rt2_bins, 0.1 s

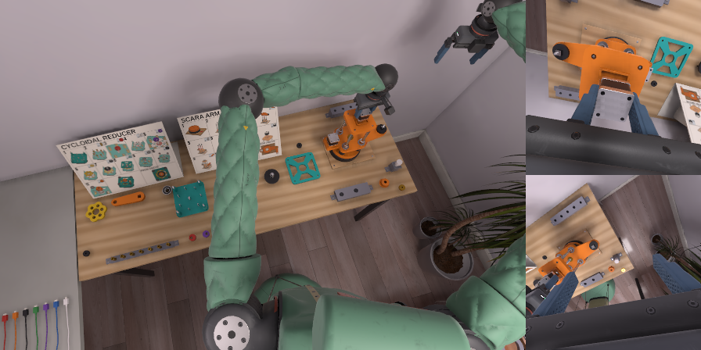R 944 -408 519, 0 0 -100, 5 -100 0, 110. L 835 -156 325, 0 0 -100, -34 94 0, 42. Base. Camera 170 178 1329, 35 3 -94, 8 -100 0

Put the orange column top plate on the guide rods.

0 129 128 128 128 128 128 0 128 129 128 128 128 128 181 128 128 128
